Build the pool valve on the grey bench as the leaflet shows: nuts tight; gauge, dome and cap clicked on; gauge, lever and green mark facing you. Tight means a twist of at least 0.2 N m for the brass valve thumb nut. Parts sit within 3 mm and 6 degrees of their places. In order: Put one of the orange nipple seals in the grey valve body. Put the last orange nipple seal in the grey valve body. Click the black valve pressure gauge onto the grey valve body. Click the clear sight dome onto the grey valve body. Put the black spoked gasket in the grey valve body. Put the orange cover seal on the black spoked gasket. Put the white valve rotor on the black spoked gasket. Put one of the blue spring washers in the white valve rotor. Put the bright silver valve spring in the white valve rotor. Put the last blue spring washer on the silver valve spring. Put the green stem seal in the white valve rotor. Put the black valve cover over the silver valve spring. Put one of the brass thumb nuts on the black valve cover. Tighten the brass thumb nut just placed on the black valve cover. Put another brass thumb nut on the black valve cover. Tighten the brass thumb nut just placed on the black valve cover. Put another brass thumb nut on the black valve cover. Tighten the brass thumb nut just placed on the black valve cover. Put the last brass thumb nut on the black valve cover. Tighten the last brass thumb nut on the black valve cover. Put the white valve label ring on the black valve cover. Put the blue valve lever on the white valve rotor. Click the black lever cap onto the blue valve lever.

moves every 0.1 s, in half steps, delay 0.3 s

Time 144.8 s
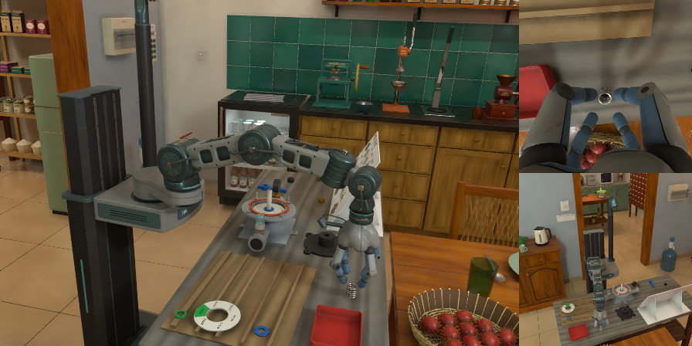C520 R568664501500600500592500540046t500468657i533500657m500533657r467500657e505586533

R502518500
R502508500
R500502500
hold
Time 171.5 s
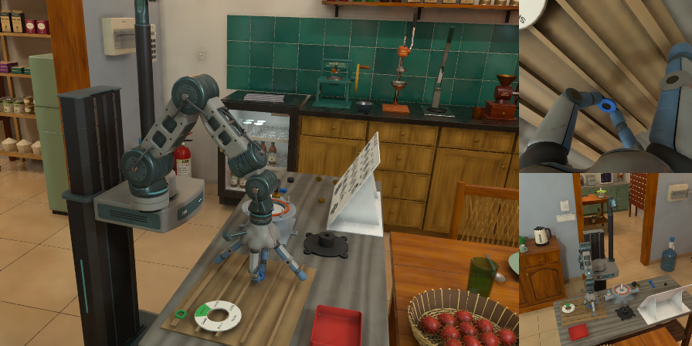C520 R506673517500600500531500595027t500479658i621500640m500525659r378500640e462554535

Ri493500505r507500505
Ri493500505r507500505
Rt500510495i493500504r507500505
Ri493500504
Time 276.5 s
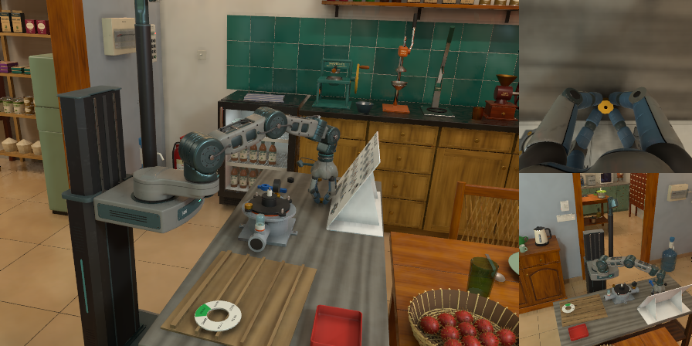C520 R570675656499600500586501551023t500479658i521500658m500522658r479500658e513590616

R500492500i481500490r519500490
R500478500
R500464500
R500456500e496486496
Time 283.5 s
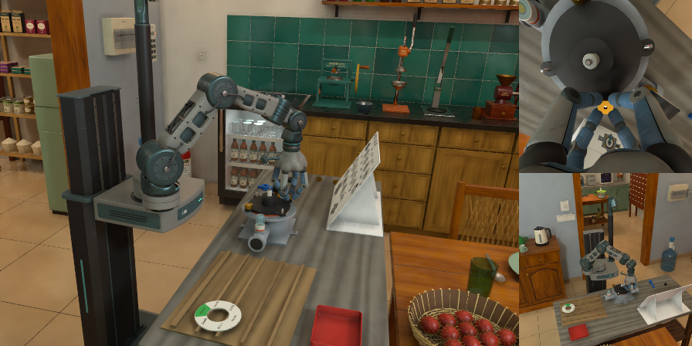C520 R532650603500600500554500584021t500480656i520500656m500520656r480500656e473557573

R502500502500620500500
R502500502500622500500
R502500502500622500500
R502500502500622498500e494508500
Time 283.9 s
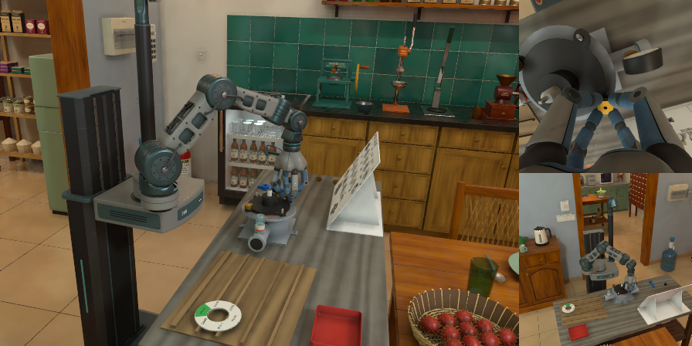C520 R532650604500600500598500521021t500480656i520500656m500520656r480500656e472558572

R502500502500622498500
R500500502500622498500
R502500502502622500500
R502500502502622500500
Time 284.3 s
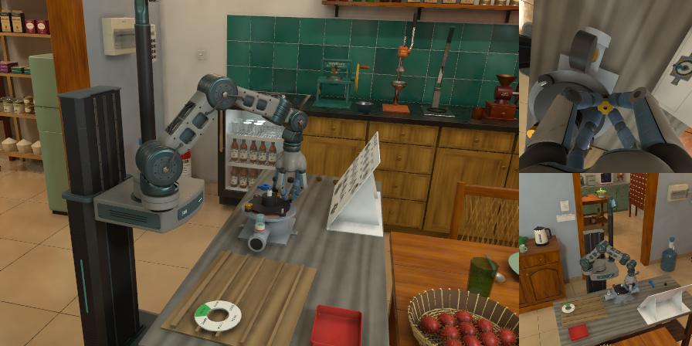C520 R532650604499600500570500429021t500480656i519500656m500520656r480500656e472559572

R502500502500620500500e498506500
R500498502500620500500
R500498502500614498500
R500500502500572500500
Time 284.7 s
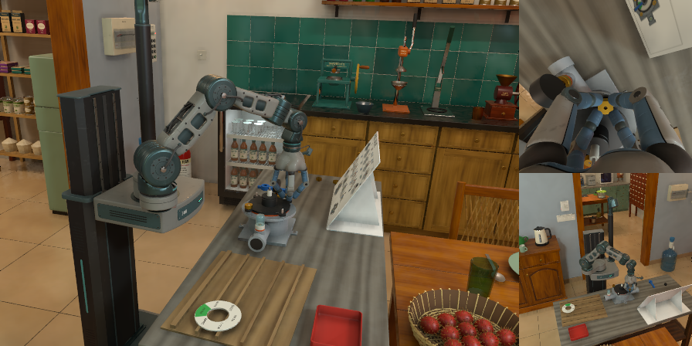C520 R532650604500600500488500401021t500481656i520500656m500520656r480500656e472559572

R500498502500528500500
hold
hold
R500500502500496500500t500505498i490499496m500490496r509499496
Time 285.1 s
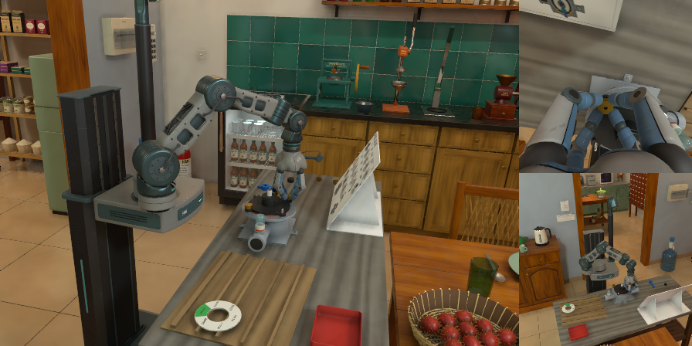C520 R532650604500600500424500435021t500481656i520500656m500520656r480500656e472559572

R500500502500486500500t500502500i497500499m500497499r503500499
R500500502500446500500t500499500i501500500m500501500r499500500
R502500502500402500500t500497500i503500500m500503500r497500500e500502500
R502500500500382500500t500495500i505500500m500505500r495500500
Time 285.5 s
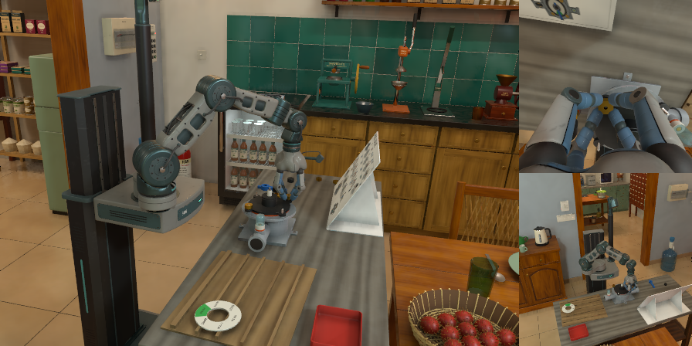C520 R532650604500600500423500437021t500481656i520500656m500520656r480500656e472559572

R500500498500378500500t500493501i507500500m500506500r492500501
R500500498500378500500t500494501m500506500
R500500500500378500500m500503500e500502500
R500498500500380500500t500498500
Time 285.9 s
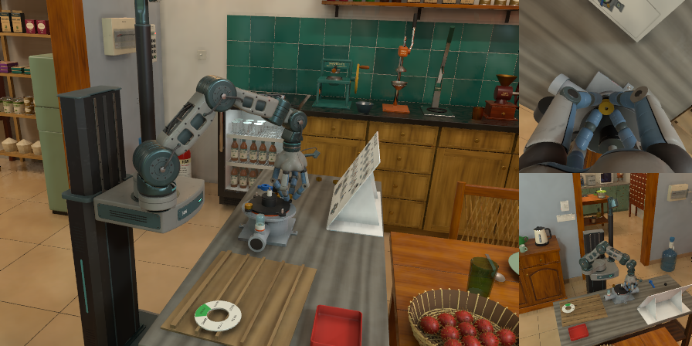C520 R532650604500600500471500404028t500478657i523500657m500524657r477500656e472559572

R500500500500380500500t500499500
R500500500500378500500t500499500
R500500500500378500500
R500500500500380500500e500502500
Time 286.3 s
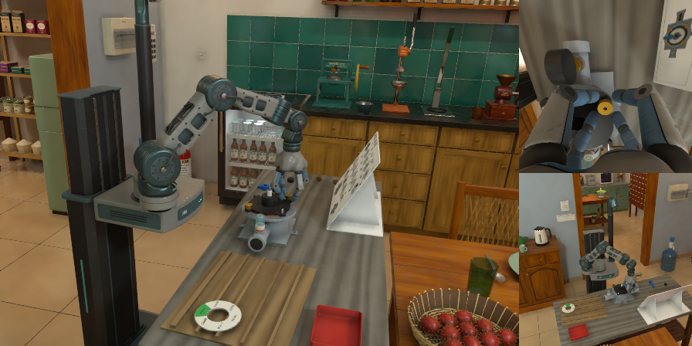C520 R532649604500600500557500418038t500472657i529500657m500529657r471500657e472559572

R500500500500380500500
R500500500498378500500
R500500500498378500500
R500500500500380500500
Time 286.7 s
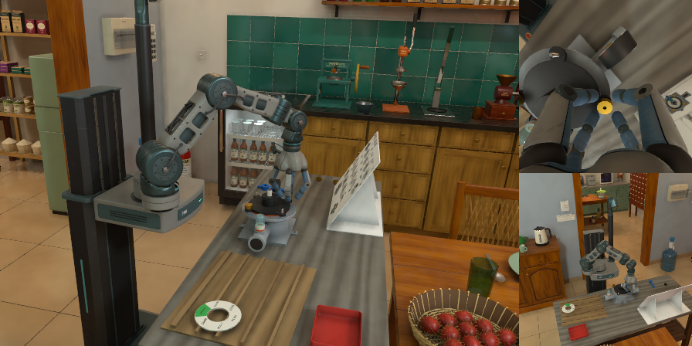C520 R532650604500600500598500481039t500471657i529500657m500529657r471500657e472558572

R500500500500380500500e498504500
R500500500500380500500
R498500500500378500500
R500500500500378500500
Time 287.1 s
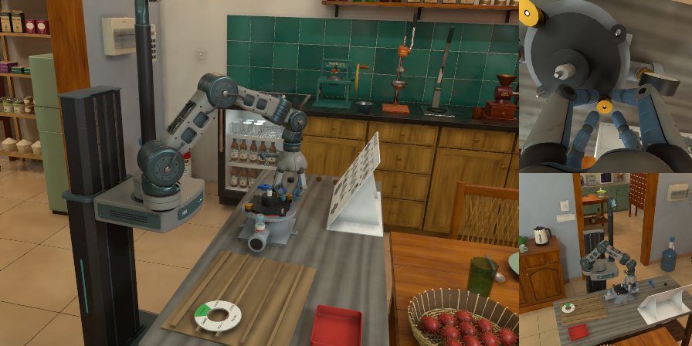C520 R532650604500600500569500573039t500471657i529500657m500529657r471500657e473557572

R500500500498380500500
R500498500500380500500
R500500500500378500500e498502500
R500500500500378498500
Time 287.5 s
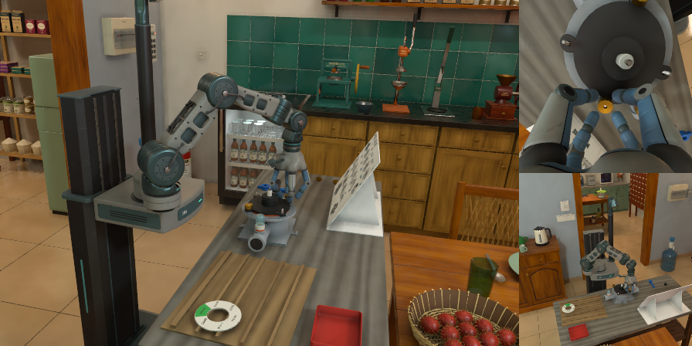C520 R532650604500600500497500600039t500471657i529500657m500529657r471500657e473557572

R498500500500380498500
R500500500500380500500
R500500500500388500500
R500500500500428500500
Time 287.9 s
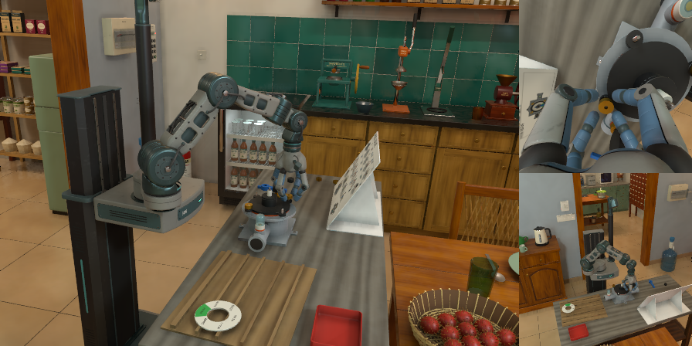C520 R532650604500600500414500551039t500471658i529500657m500529657r471500657e473557572

hold
R500500500500496500500
hold
hold
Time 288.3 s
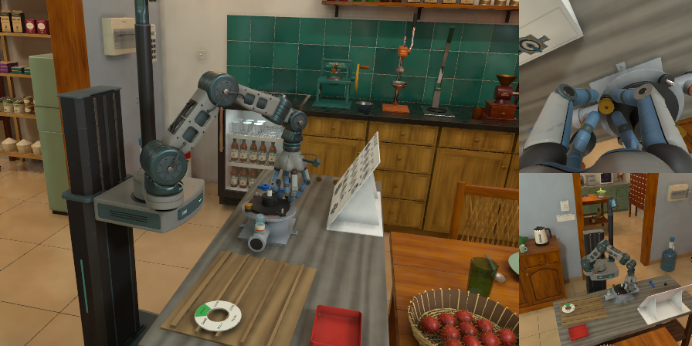C520 R532650604500600500402500480039t500471658i529500657m500529657r471500657e473556573

Rt500512500i489500500m500489500r512500500
hold
Rt500508500i492500500m500492500r508500500
R500500500500510500500t500503498i495500498m500495498r505500498e498508500
R500500500500550500500t500505496i490500495m500491495r508500495
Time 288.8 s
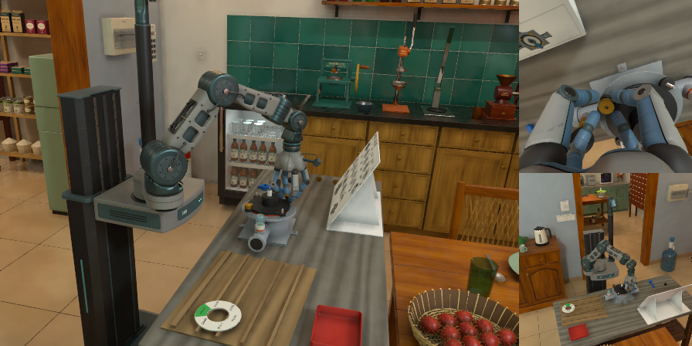C520 R532650604500600500403500478030t500476658i525500657m500525657r475500658e473556573

R500500500500594500500m500490495r509500495
R500498500500616500500t500506497i490500495m500490495
R500498500500622500500t500506497i489500494m500489495r510500495
R500498500500622500500t500507497i487500494m500488494r511500495e498508500
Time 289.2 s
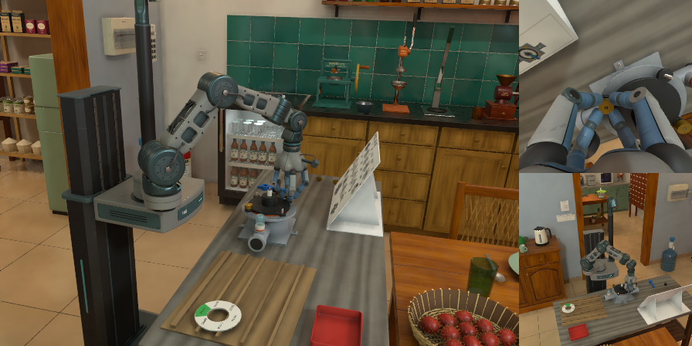C520 R532650604500600500400500502021t500481657i521500657m500521657r481500657e473557572

R500498502500622500500t500508497m500487494r512500494
R500498502500622500500i487500493
R500498502500622500500
R500498502500622500500
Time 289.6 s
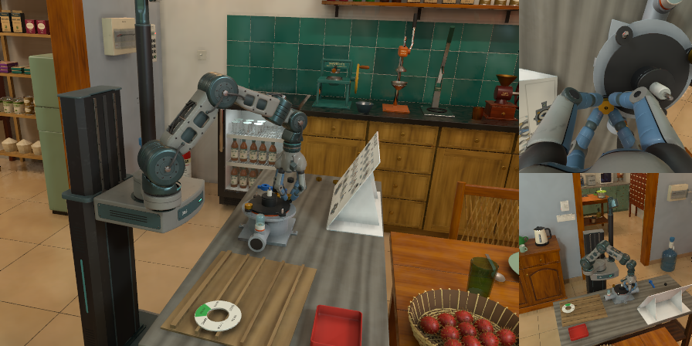C520 R532650604500600500439500579020t500481656i521500657m500520657r481500657e473557572

R500498502500622500500e498506500
R500498504500620500500
R500498504500620500500
R500498504502622500500
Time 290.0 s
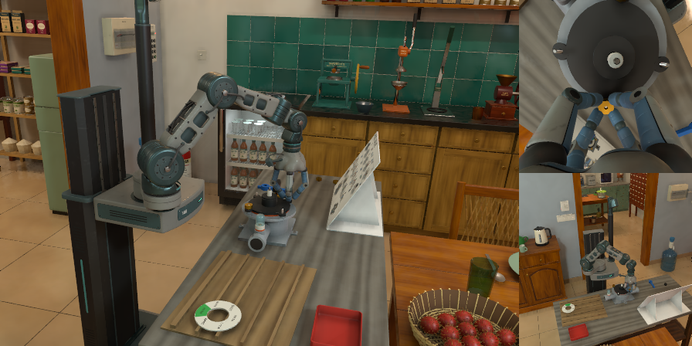C520 R532650603500600500524500597020t500481657i520500656m500520657r481500656e473557573

R500496504502622500500
R502496504500620500500e500504500
R502498504500620500500
R502496504500622498500
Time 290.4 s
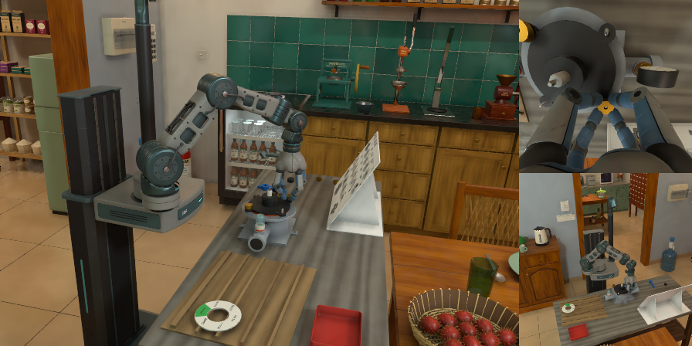C520 R532650603500600500591500542020t500481657i520500656m500520657r481500657e473558573

R502496502502622498500e498502498
R502496502502622498500
R502496502502622498500
R504496502500622500500e500506500
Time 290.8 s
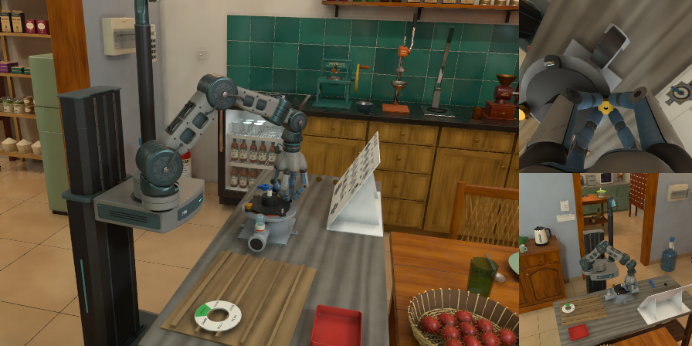C520 R531650603499600499590500456020t500481657i520500656m500520657r481500657e473558573

R502496502500622500500
R502496502500622498500
R502496502500622498500
R502496500500622498500e496504500
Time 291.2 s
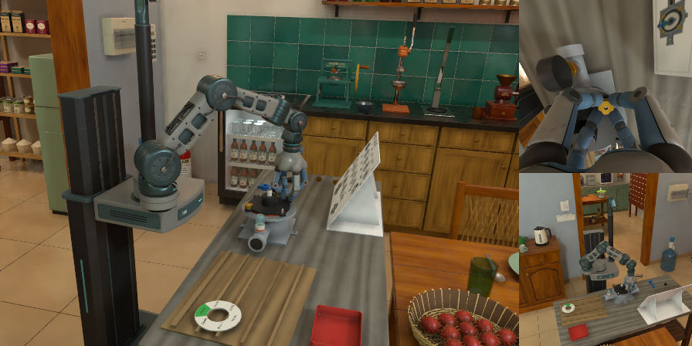C520 R532650604499600500522500402020t500481657i520500656m500520657r481500657e472559572

R502496500500612500500i487499494m500486493r512499494
R502496500500572500500
hold
R500496500500504498500
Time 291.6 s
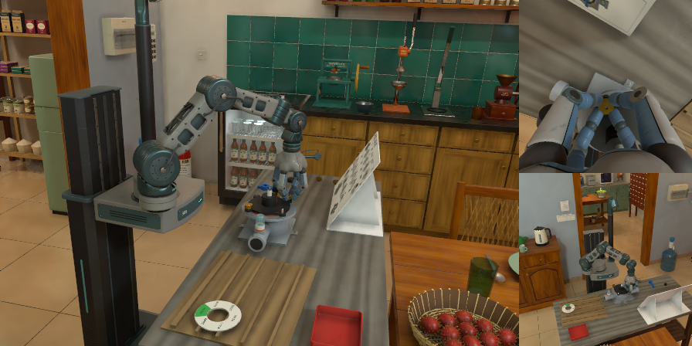C520 R532650604500600500438500422020t500481657i520500656m500520657r481500657e472559572

hold
hold
R502496500500498500500t500504498i493500497m500493496r506500497
R502496500500488500500t500501500i500500499m500501500r501500500
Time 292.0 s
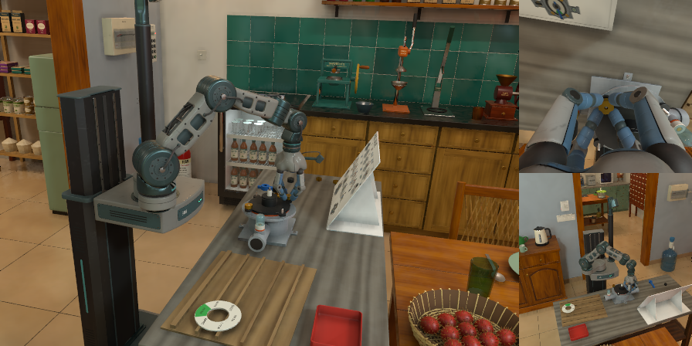C520 R532650604500600500422500437020t500481657i520500656m500520657r481500657e472560572

R500496500500448500500t500498500i502500500m500502500r498500500
R500498500500404500500t500495500i504500500m500504500r496500500
R500500500500382500500t500491500i508500501m500506500r492500500e500500500
R500500500500378500500t500491501i508500501m500507500r491500500
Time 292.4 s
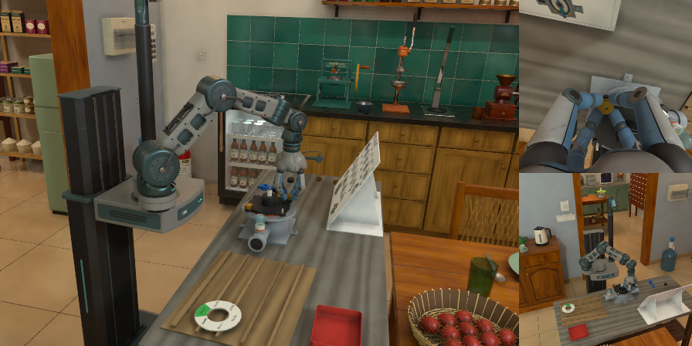C520 R532650604500600500428500431022t500481657i521500657m500522657r480500657e472560572

R498500498500378500500t500494500i504500500m500505500
R500502498500380500500t500498500i501500500m500502500r497500500
R500500500500380500500e500504500
R500500500500378500500
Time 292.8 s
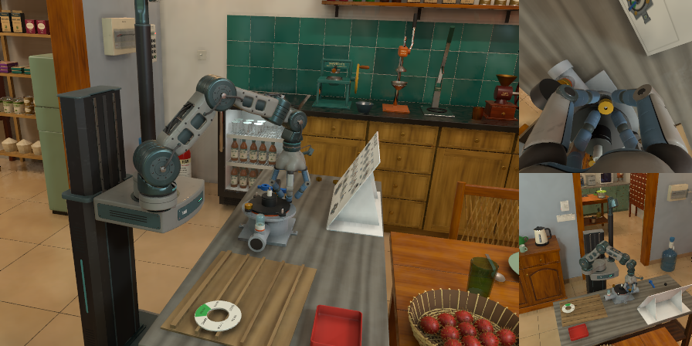C520 R532649604500600500504500400038t500472657i529500657m500528657r472500657e472559572

R500500500500378500500
R500500500500380500500
R500500502498380500500
R498500500498378500500
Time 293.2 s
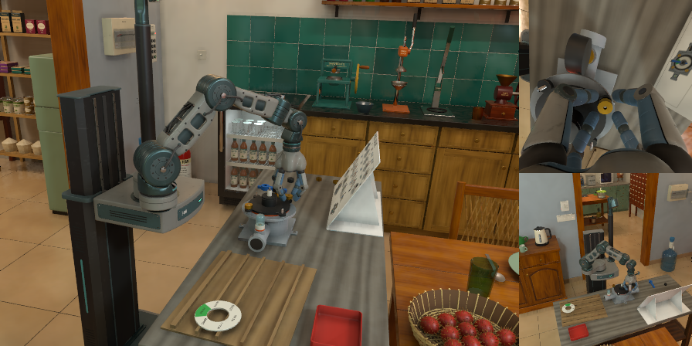C520 R532650604500600501580500440040t500471657i529500657m500530657r470500657e472559572

R500500500500378500500e504504502
R500500500500380502500
R498498498500380500500
R500500500500378500500
